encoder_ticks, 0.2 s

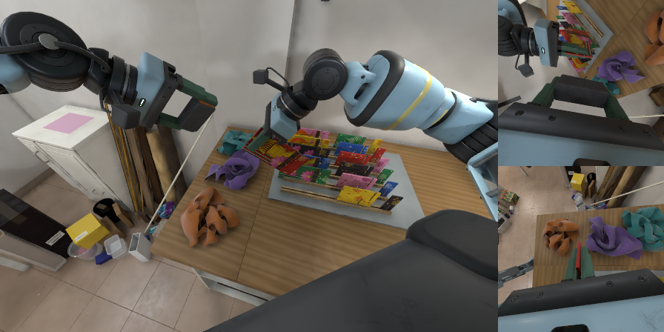R joints 108 54 -71 113 94 -68 -6, 515 -158 209, 24 52 -82, 90 -44 -1, 3. L joints 145 25 -112 94 -36 33 -148, 539 -48 304, 12 -78 -61, 26 62 -74, 74. Torso joints 403. Base. Camera 190 -28 508, 64 -23 -73, -34 -94 0
3281,2665,1237,3337,3120,1276,1982,3,3702,2337,770,3121,1644,2419,361,74,403,0,0,2048

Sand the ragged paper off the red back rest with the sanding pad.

3305,2667,1213,3332,3107,1187,2012,0,3702,2337,770,3121,1644,2419,361,64,403,0,0,2048
